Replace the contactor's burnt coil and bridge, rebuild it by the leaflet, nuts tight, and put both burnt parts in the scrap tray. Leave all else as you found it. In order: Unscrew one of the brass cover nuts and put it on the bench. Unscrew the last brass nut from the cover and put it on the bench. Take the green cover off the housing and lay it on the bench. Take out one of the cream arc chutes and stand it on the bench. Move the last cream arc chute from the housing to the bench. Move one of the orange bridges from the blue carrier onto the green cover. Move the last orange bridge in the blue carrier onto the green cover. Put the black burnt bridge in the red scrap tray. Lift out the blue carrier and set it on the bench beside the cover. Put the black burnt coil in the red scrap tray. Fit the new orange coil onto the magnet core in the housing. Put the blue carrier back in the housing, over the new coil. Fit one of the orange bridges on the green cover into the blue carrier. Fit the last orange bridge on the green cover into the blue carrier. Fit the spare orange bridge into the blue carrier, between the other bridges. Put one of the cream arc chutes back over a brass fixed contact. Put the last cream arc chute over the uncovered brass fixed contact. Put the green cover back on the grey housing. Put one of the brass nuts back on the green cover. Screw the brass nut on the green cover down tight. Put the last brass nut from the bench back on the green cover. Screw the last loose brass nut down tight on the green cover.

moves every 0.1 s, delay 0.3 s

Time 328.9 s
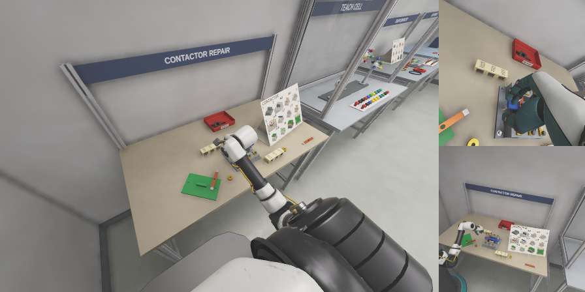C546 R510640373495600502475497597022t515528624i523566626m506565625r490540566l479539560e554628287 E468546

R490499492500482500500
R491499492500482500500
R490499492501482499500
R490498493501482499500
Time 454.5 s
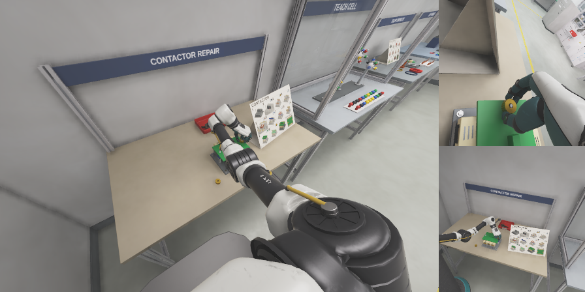C546 R532650403500600500600500501020t516529624i524565625m507565625r490542556l478542551e518601322 E468546

R499499498500482500500t500498500i500502500m500502500r500499500
R500498498500468500500t500497500i500503500m500503500
R500498497500458500500
R500498498501451500500
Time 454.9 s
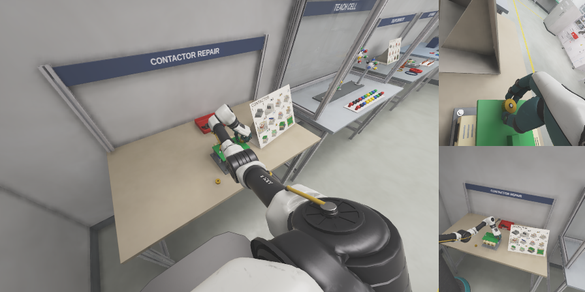C546 R532650403500600500600500505023t516529624i524566625m507567625r490542556l478542551e518601322 E468546

R501499498501445500500
R501498498500441500500t500499500i499499500r500500501l500499501
R501498498500440500500
R500498499500440500500i500499500
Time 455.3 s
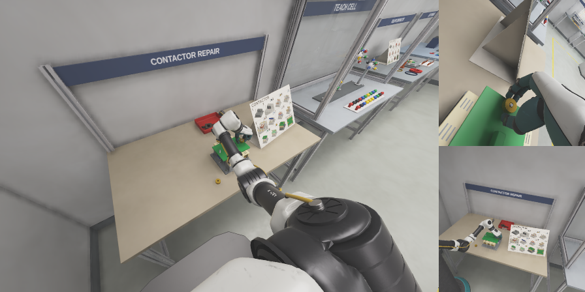C546 R532650403500600500579500561028t516526624i524569625m507569625r490542556l478542551e528615312 E468546

R500497499501441501500
R500497499500445501500
R500497499500448501500
R500498499500450501500
